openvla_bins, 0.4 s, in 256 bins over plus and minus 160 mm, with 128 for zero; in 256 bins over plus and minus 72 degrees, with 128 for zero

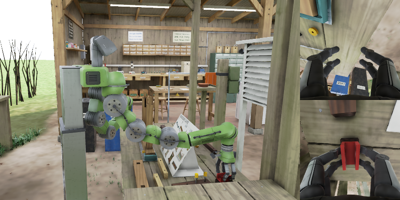R 398 405 1270, -1 98 18, -23 -18 96, 34, tips 18 -24 145, 18 26 146, -18 26 146, -18 -24 145. L -185 228 1975, -2 86 51, -94 16 -31, 52, tips 19 34 146, 18 -34 146, -18 -34 146, -18 34 146. Base. Camera 1364, 1 -98 -18

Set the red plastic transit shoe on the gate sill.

123 99 120 128 128 128 40 128 128 129 128 128 128 128 128 128 128 128 129 128 128 128 128 128 128 107 128 128 128 128 128 128 128 128 128 128 128 128 128 128 128
